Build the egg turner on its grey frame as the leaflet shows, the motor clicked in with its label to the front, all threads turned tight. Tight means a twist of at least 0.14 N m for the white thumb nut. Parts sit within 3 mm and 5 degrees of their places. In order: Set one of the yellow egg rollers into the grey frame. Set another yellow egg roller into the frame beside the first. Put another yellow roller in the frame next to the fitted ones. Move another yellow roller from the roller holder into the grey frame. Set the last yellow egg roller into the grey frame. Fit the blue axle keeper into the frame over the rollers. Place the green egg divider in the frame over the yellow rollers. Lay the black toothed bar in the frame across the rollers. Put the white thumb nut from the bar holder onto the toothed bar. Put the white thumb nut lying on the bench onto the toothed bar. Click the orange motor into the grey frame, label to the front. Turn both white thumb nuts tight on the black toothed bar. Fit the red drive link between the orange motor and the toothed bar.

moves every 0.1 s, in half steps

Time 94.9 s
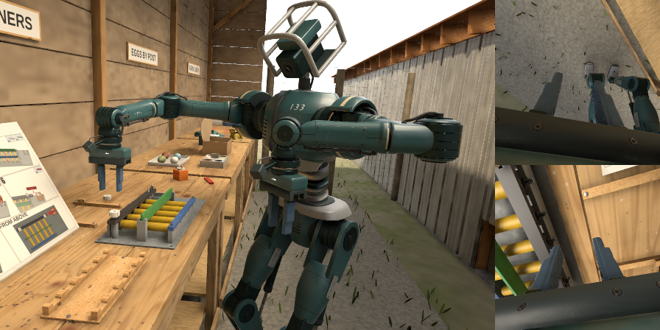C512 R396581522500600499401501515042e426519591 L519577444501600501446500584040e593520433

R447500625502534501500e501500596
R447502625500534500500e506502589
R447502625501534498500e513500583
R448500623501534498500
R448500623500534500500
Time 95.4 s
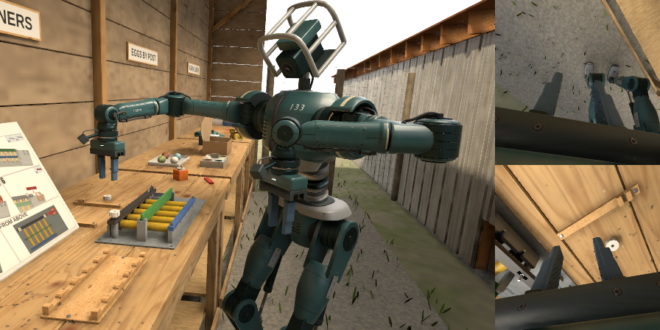C512 R382581555500600499411501545042e428519615 L519577444501600500446500584040e593520433

R456522605502528501500
R471554568502518501500
R483570534502510501500
R495560513
R499538502500500500500
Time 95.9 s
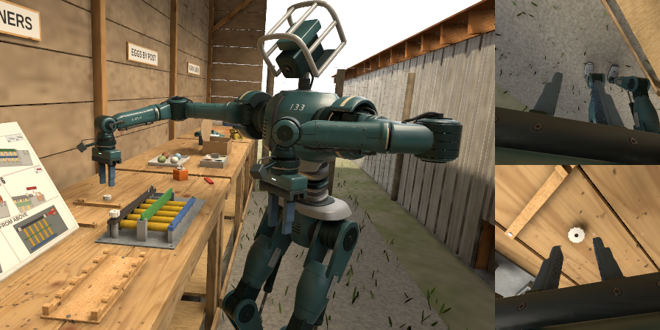C512 R375593572500600500419500558042e429524622 L519577444501600500446500584040e593520433

R500516500
hold
hold
hold
hold
R501508498500480500500
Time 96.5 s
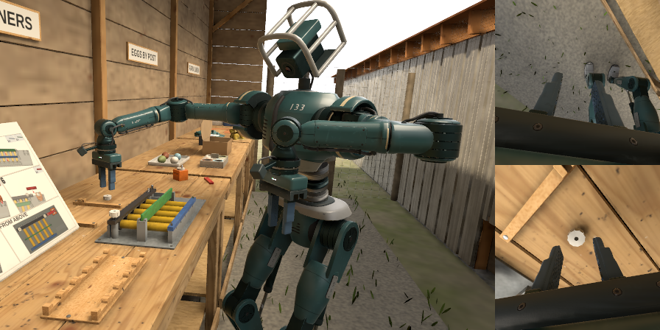C512 R375595572500600499418500557042e429525621 L519577444501600500446500584040e593520433

R501520498499464502500
R501534498499468502500
R500542500500482500500
R500538500500492500500
R498526499
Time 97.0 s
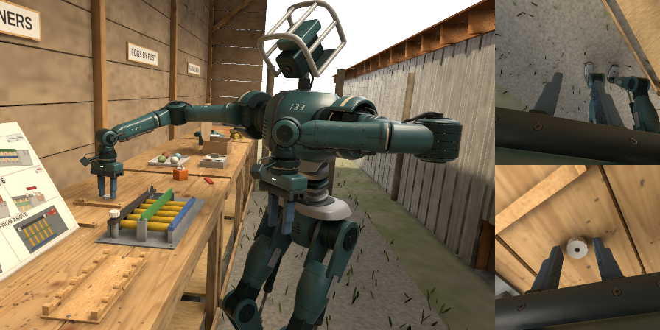C512 R375604571499600499408500539042e429528620 L519577444501600500446500584040e593520433

R500514500
hold
hold
hold
R500500500500500500460
R500500500500500500460
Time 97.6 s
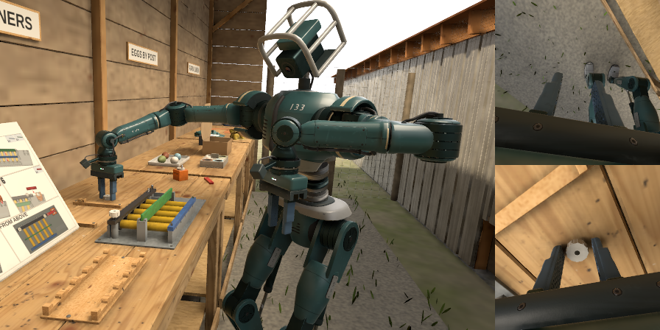C512 R375605571499600499408500539034e429528620 L519577444501600500446500584040e593520433

R500500500500500500462
hold
hold
hold
R500484500
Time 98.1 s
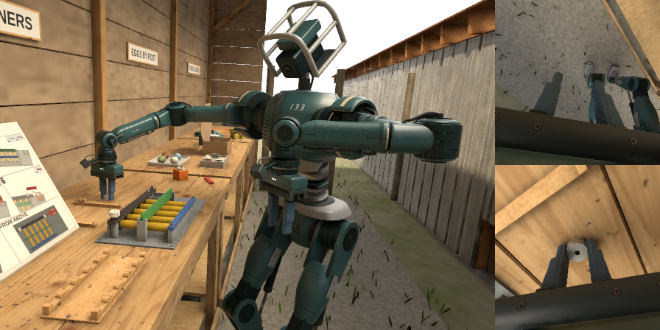C512 R375605572499600499408500539025e429528620 L519577444501600500446500584040e593520433

R500456500
R501420498e503468514
R506388496500496500500e505458515
R536394482501486498500e510464524
R581434463501468498500e511478526
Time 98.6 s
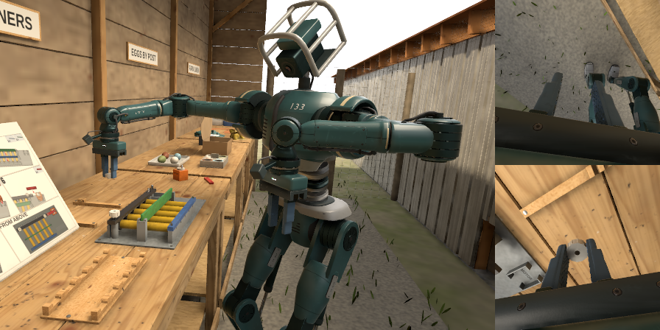C512 R380582569499600499405500533025e430521624 L519577444501600500446500584040e593520433

R615476449500454500500e511490526
R628494443500448500500e507498518
R628500443501450498500e502500505
R624506442499450497500e498498495
R599512455499460497500
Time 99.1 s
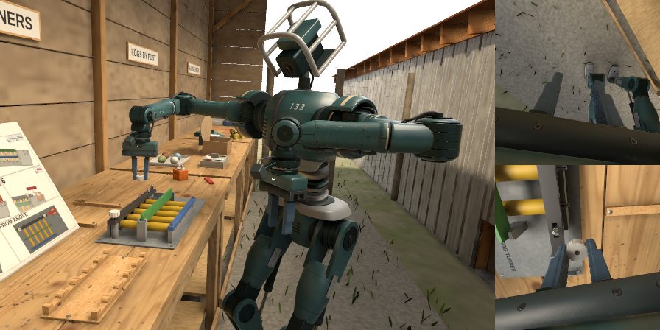C512 R412581554499600499401499488025e432519628 L519577444501600500446500584040e593520433

R559520473499476497500
R523522488
R506514496501498498500
hold
hold
hold
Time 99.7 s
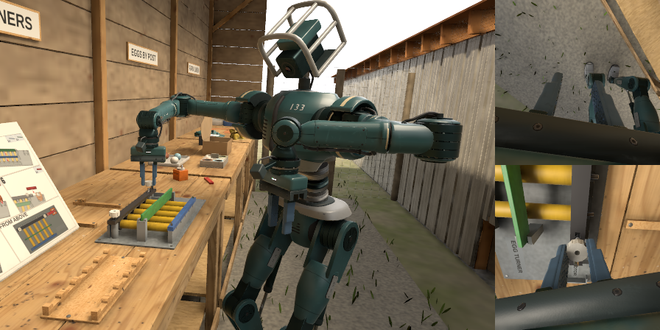C512 R417584552500600499402500481025e431520626 L519577444501600500446500584040e593520433

R500506500
R498512499499500502500
R498514499
R500514500
R500514500
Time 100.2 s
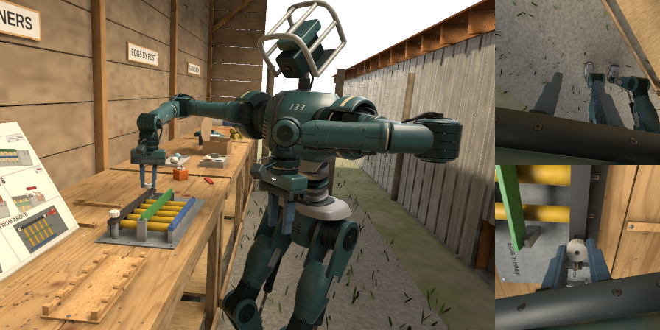C512 R417587552499600499402499481025e431521626 L519577444501600500446500584040e593520433

R500514500
R500510500
hold
hold
R500502500500500500540
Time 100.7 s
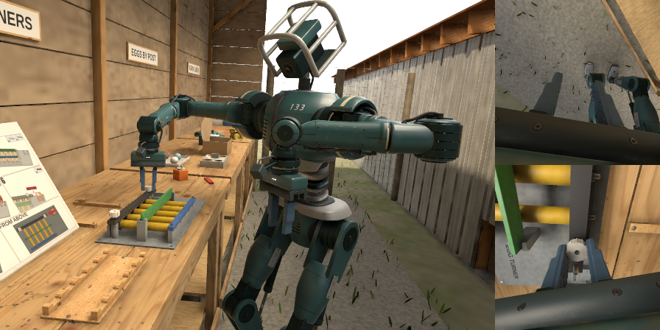C512 R417589552499600499402499481024e431521625 L519577444501600500446500584040e593520433

R500502500500500500540
R500500500500500500540
hold
hold
hold
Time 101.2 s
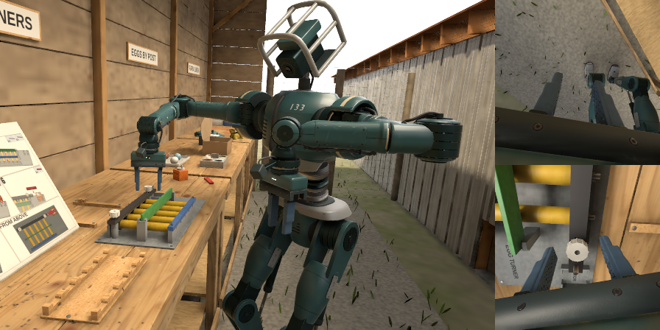C512 R417589552499600499402499481064e431521625 L519577444501600500446500584040e593520433

hold
hold
R499486502
R498462504500502500500
R491450527500520500500
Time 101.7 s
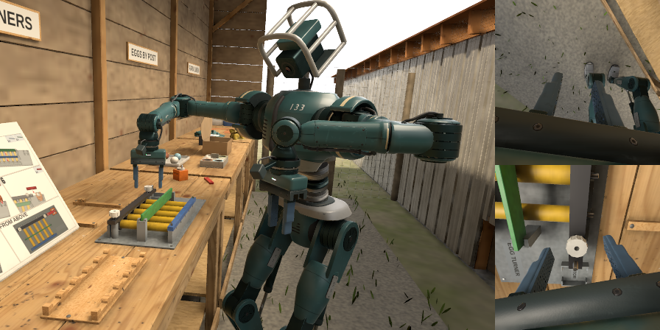C512 R417585552499600499402499482068e431520626 L519577444501600500446500584040e593520433

R476454566500550500500
R467470599500574500500
R461486614501588498500
R461498618501590498500
R460500620503590499500
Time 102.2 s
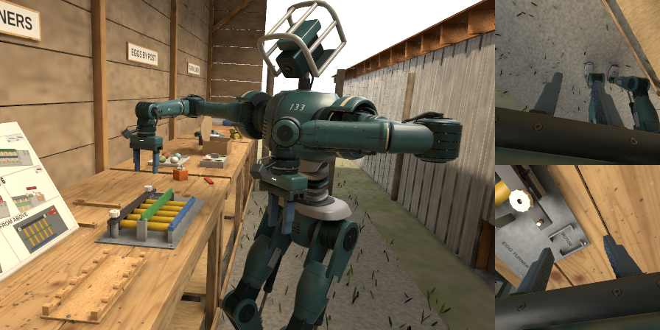C512 R408578577500600499411500545068e442522645 L519577444501600500446500584040e593520433

R461500618502590501500
R459500617502592501500
R458500619500592500500
R458500619500590500500
R460502620500590500500e537510526
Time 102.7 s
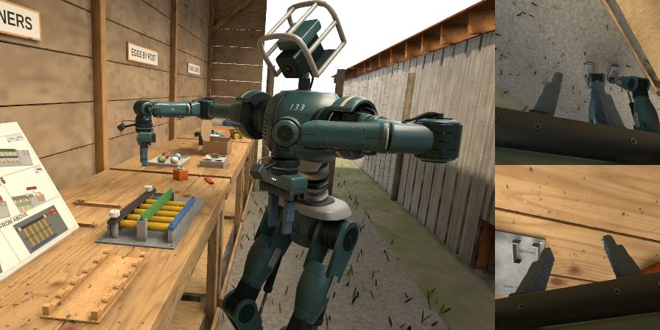C512 R398578609500600499474501597068e455524658 L519577444501600500446500584040e593520433

R461500618502590501500e527510518
R465500604502580501500e518510510
R472500582500562500500
R483500551500538500500
R493500523502518501500
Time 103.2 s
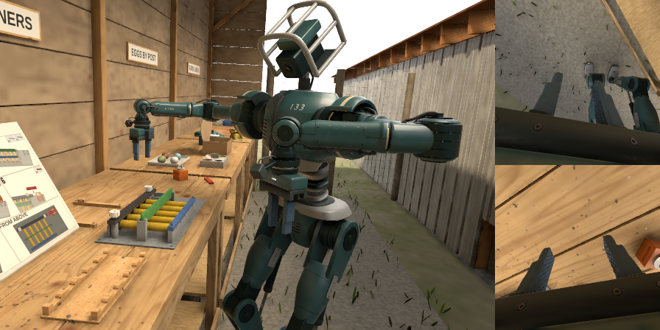C512 R390578633500600499537501593068e460526661 L519577444501600500446500584040e593520433

hold
hold
hold
hold
hold
R499500497
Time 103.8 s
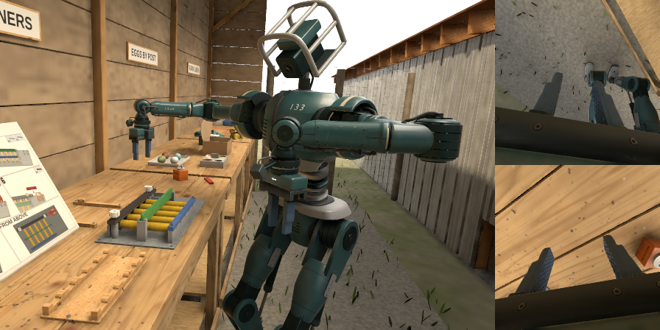C512 R389578633499600499539501592068e460526661 L519577444501600500446500584040e593520433

hold
hold
hold
B501502496
B505507484
B510514468
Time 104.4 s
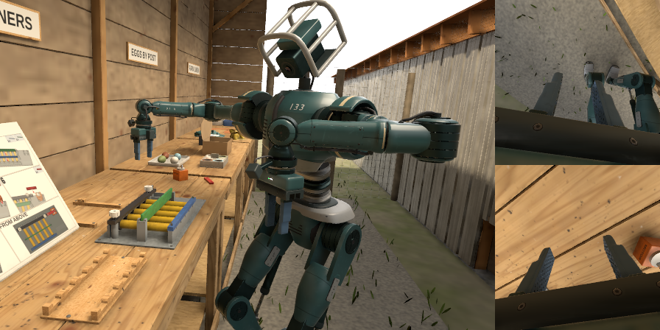C512 R392578636499600499542501591068e461526661 L516577443501600500449500586040e591520431

B515521452
R501500498 B519526440
B522529432
B522530430
B521529432
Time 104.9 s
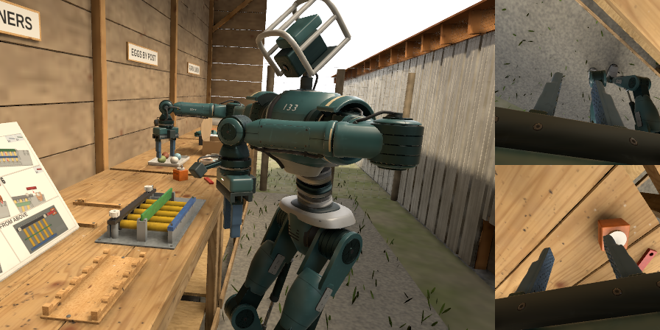C512 R414578652499600500562501579068e486526661 L489577436501600500470500595040e562520408

B519526440
B516520451
B511514466
B505507483
hold
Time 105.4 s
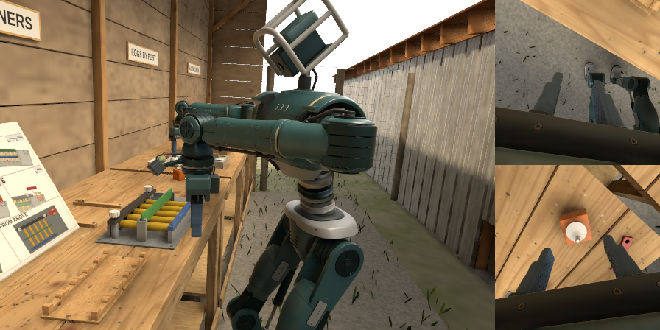C512 R427578659499600500572501570068e503526658 L473577435501600500483500599040e537520396

hold
hold
hold
hold
R498524499500498500500
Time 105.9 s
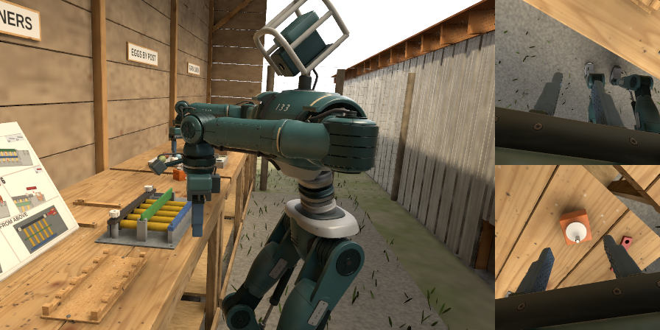C512 R427579659499600500571501570068e503526658 L474577435501600500483500599040e538520396

R496550498500496500500
R498562499500496500500
R498560499
R500556500
R500554500
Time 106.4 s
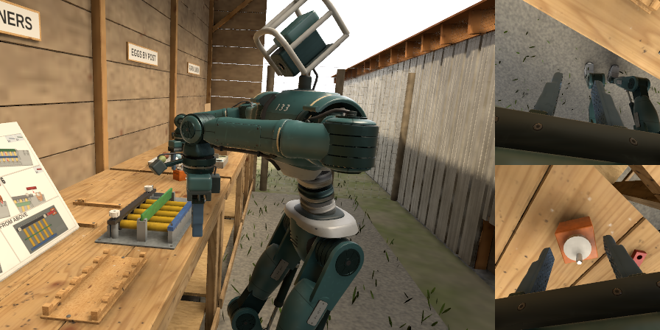C512 R427594659499600500570500572068e501526658 L474577435501600500483500599040e538520396

R500544500
R500530500
R500516500
hold
hold
hold
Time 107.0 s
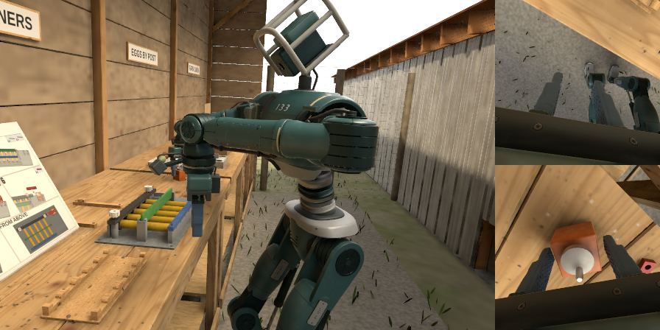C512 R426600659499600500570501572068e499525657 L474577435501600500483500599040e538520396

R500500500500500500460 L500500500500500500496
R500500500500500500460
R500500500500500500460
R500500500500500500460
R500500500500500500490
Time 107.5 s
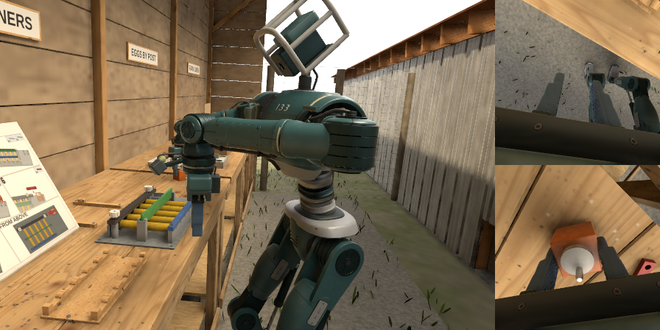C512 R426600659499600500570501572050e499525657 L474577435501600500483500599036e538520396

R500500500500500500490
R500486500500500500490 L490500509
R500458500 L470502524500498500500
R499424497500498500500 L446504547
R498392495500496500500 L422506567500496500500
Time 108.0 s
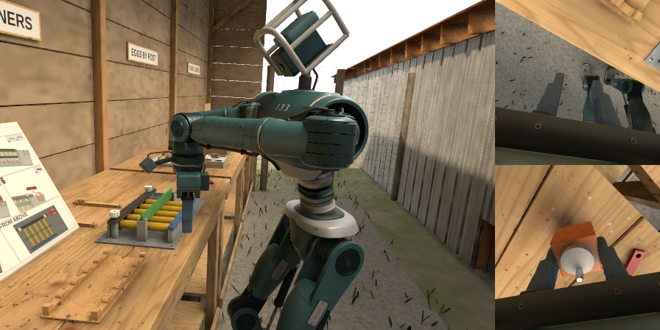C512 R427589659499600500569501572049e501525658 L466578442501600500482500598036e530520398

R495396470500476500500e504504500 L406506578500494500500
R491430429499444502500e494504498 L403506581500494500500
R488466399498420504500e484500496 L404506579
R489486387497410503500e478496495 L403506581501496503500
R489498382497408503500 L403506581501494503500
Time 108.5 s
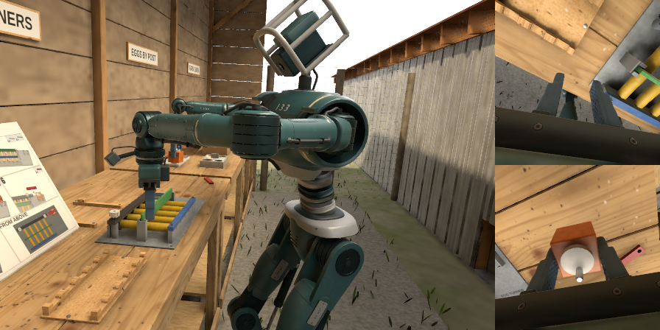C512 R424575637497600498516502599049e499525657 L440580463501600500477500597036e501520414

R489500382496410505500 L403506581499494502500
R489500382494408504500 L401506580499494502500
R490500385493408501500 L403506581501494503500
R490500385494410500500 L414506570
R491498383493410501500 L431504556499498502500
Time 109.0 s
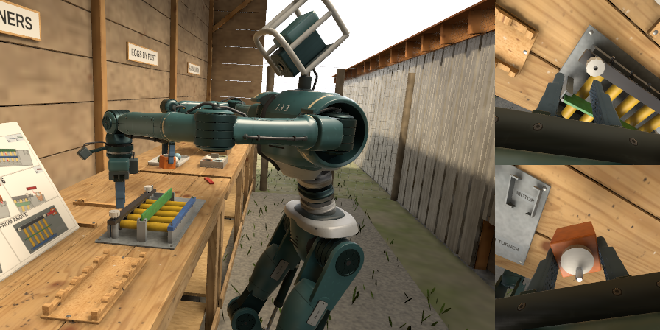C512 R421576606499600491436506577049e486523653 L416581483501600500473500596036e481522441

R492498386493408501500e429484462 L456502533499498502500
R493498388494410500500e424480453 L482500512
R492510395496416498500 L496500500
R493530413496430498500
R496550442496454498500
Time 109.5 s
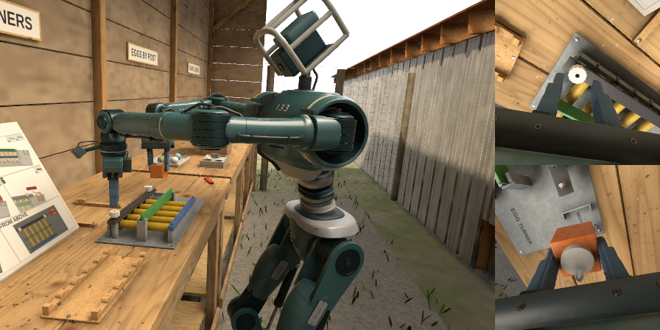C512 R420580579507599490401509514049e467520641 L412582486501600500472500596036e478523450

R497560475497480501500
R500558496
R499544502500500500500
R500528500
hold
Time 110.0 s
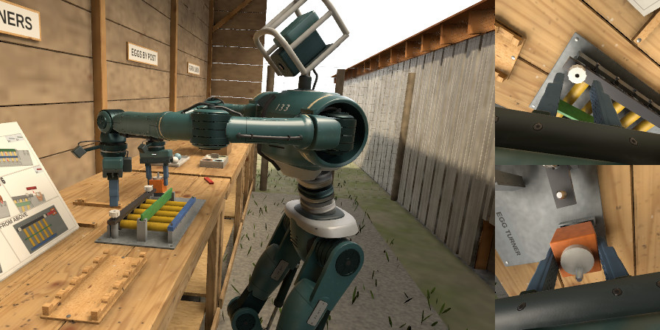C512 R419592577508599490401509509049e464523638 L412582486500600500472500596036e478523450

hold
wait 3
R501498503
hold
hold
hold
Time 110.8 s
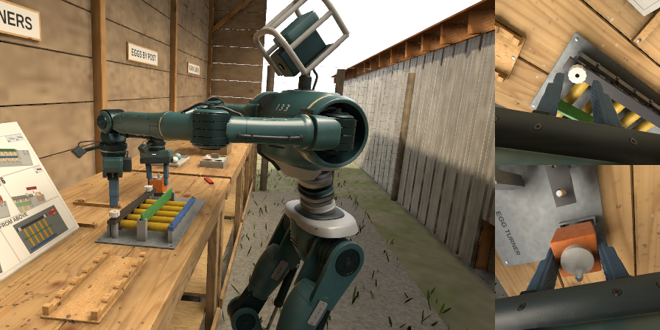C512 R419591578508599490401509509049e464523638 L412582486500600500472500596036e478523450

R498504499498500499500 L500510500500502500500
R498510499 L500522500500504500500
R500512500 L500532500500506500500
R499510502 L498534499500506500500
R496504505 L500528500500506500500
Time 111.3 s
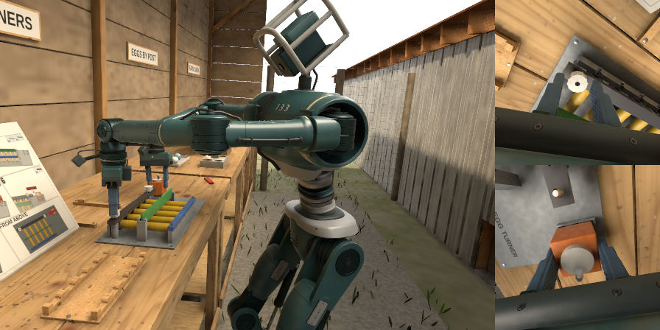C512 R419594578508599489401509509049e464524638 L412588486500600500476500597036e478525450

R495502507 L500522500499506502500
R497504503503498503500
R500510500508498508500 L501502498500500500500
R501514498512500512500 L500500500
R502512496514502513500
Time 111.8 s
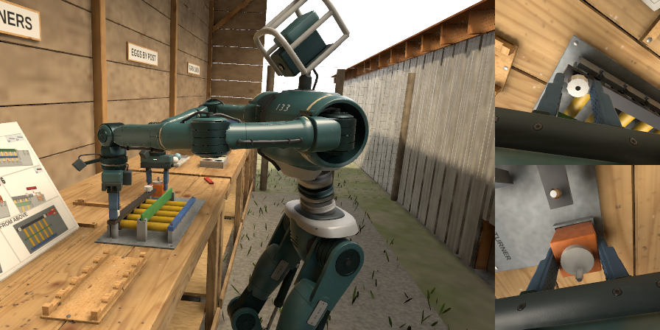C512 R419596578502600495400503509049e464524637 L412590486500600500478500598036e478527450

R501508498511500509500
hold
hold
R500498500
R500500500
R501506498e496496498
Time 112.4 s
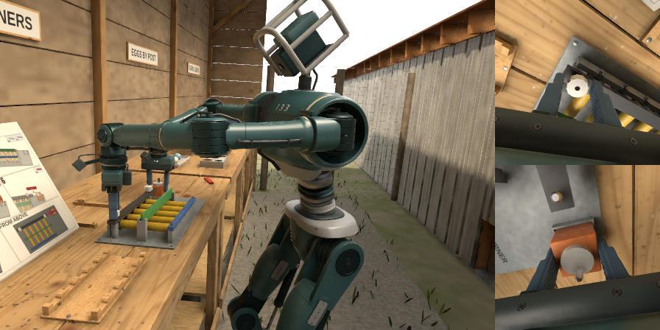C512 R419597578500600499400500509049e463524637 L412590486500600500478500598036e478527450

R501514498501502498500e495496496
R501518498
R502520501500500500500
R502528501
R502532501
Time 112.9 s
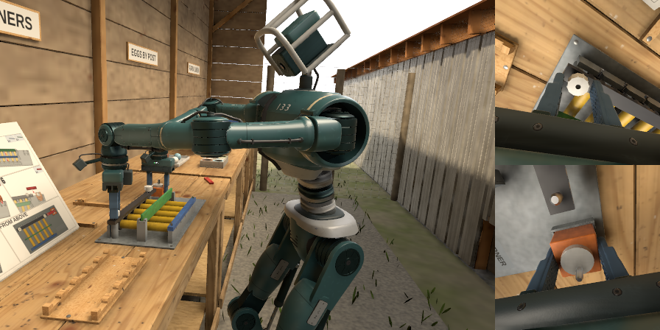C512 R419598577499600499400499510049e462524636 L412590486500600500478500598036e478527450

R502532501
hold
R500520500
R502510501
R500502500
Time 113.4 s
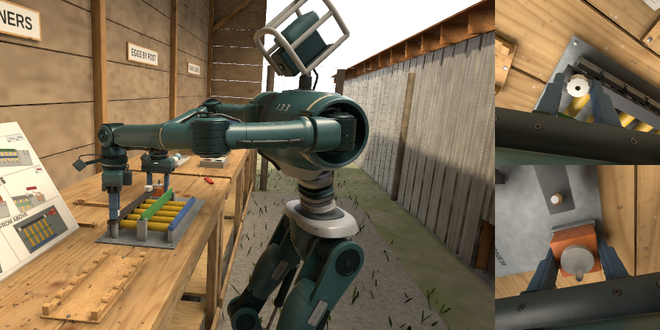C512 R419598578500600499400500510049e462524636 L412590486500600500478500598036e478527450

R500496500
R500494500
hold
hold
R500494500501500498519
hold
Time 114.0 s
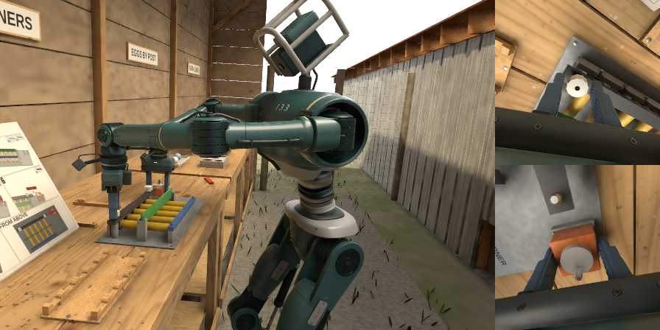C512 R419598578500600499400500510058e462524636 L412590486500600500478500598036e478527450

hold
hold
hold
hold
R502488501
R500462500
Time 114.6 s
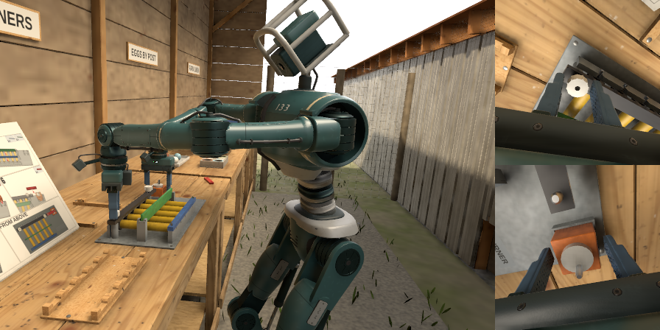C512 R419597578500600500400500510068e463523636 L412590486500600500478500598036e478527450

R498432488500498500500
R496410468500496500500
R494422437500492500500
R492460401500488500500e446478434
R491490392500486500500e443480424
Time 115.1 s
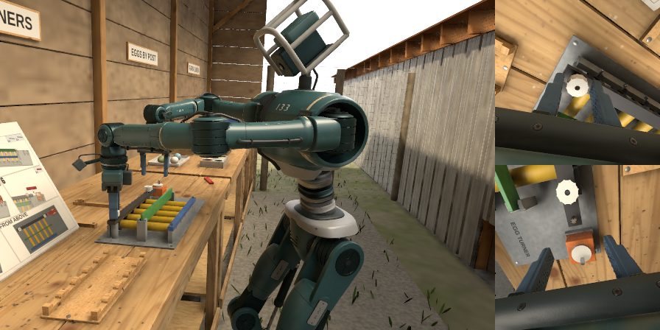C512 R418579565500600499400500504068e457518629 L412590486500600500478500598036e478527450

R492500410499488502500
R495500446499492502500
R499502478
hold
R500500500
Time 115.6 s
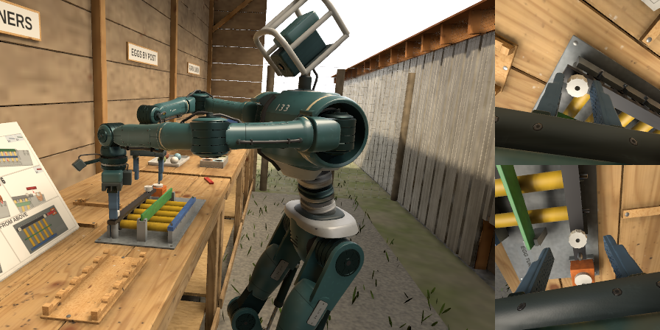C512 R417579552500600499400500498068e450516619 L412590486500600500478500598036e478527450

hold
R500500500500500500468
hold
hold
hold
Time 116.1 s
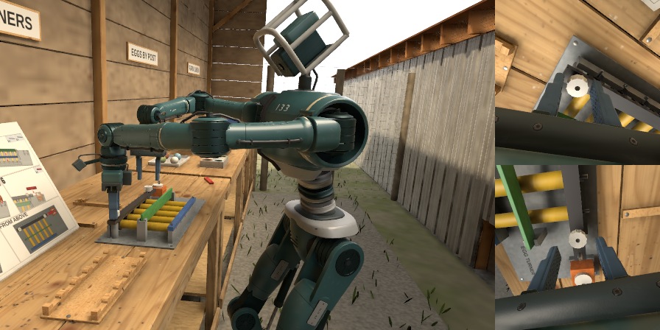C512 R417579552500600499400500498043e450516619 L412590486500600500478500598036e478527450

hold
hold
R500502500500490500500
R500506500500472500500
R498518499500466500500
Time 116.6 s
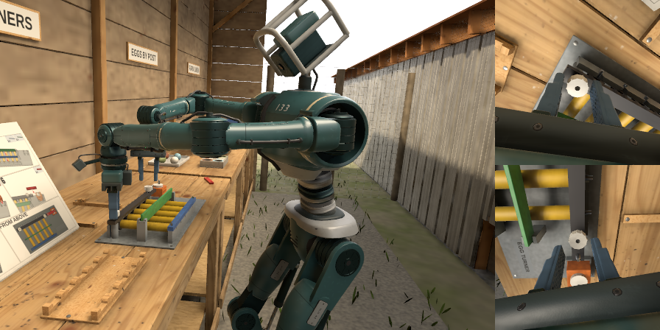C512 R417580552500600499401499485036e450517619 L412590486500600500478500598036e478527450

R498534499500474500500
R500542500500486500500
R500534500500494500500
R502520501
R500508500
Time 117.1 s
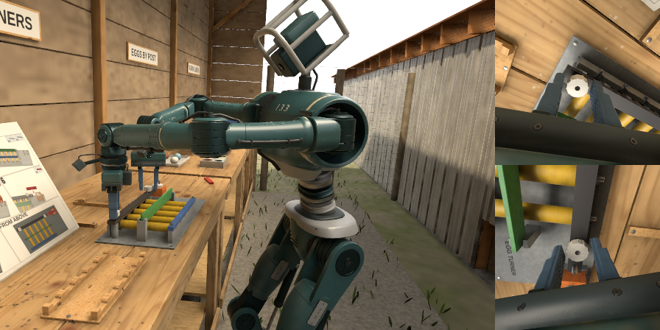C512 R417588552500600499403500476036e449520618 L412590486500600500478500598036e478527450

R500502500
hold
hold
R500500500500500500484 L500500500500500500484
hold
hold
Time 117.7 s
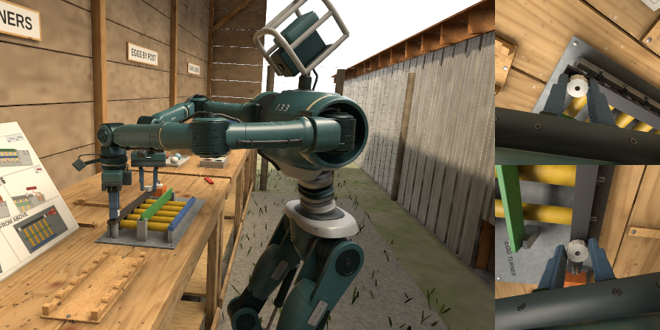C512 R417588552500600499403499476026e449520618 L412590486500600500478500598026e478527450

hold
hold
hold
R500500500500524500500 L500500500500524500500
R500500500500566500500 L500500500500568500500
R500500500500596500500 L500500500500600500500
